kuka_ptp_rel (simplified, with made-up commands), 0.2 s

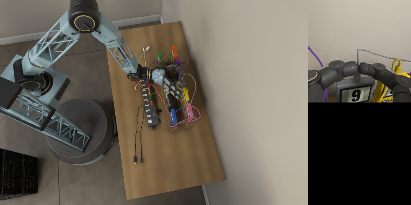R joints 49 46 -12 120 16 -73 91, 427 -731 262, 30 -95 0, -95 -30 6, 0, tips 0 -15 160, 30 128 154, 0 7 161, -30 126 155. Torso joints 513. Base. Camera -185 -818 1420, 32 14 -94, 39 -92 0

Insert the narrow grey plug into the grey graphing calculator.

PTP_REL {A1 -0.14, A2 -0.31, A3 0.04, A4 0.83, A5 0.08, A6 -0.52, A7 0.04}
